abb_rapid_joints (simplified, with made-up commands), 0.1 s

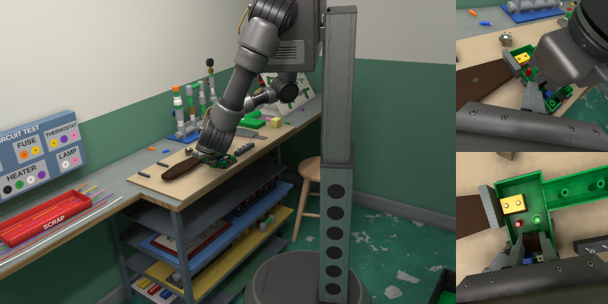R joints 4 9 -36 89 -8 -81 67, 400 -139 41, 16 -7 -98, -38 -92 0, 30. L joints 26 14 -79 74 -11 -15 30, 408 -84 64, 28 -73 -63, -93 -36 0, 0. Torso joints 945. Base. Camera -134 1411 797, 27 -87 -41, -96 -26 -8
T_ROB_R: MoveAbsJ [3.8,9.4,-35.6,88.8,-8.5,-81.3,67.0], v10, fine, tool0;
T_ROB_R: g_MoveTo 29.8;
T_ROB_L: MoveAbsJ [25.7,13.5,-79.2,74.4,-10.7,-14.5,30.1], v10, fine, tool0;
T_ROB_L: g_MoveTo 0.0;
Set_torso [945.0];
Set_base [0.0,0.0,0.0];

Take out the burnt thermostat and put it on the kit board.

T_ROB_R: MoveAbsJ [3.7,9.0,-34.6,88.5,-9.0,-81.3,66.4], v40, fine, tool0;
T_ROB_R: g_MoveTo 0.2;
T_ROB_L: MoveAbsJ [25.8,13.0,-79.4,72.9,-11.3,-14.7,30.3], v80, fine, tool0;
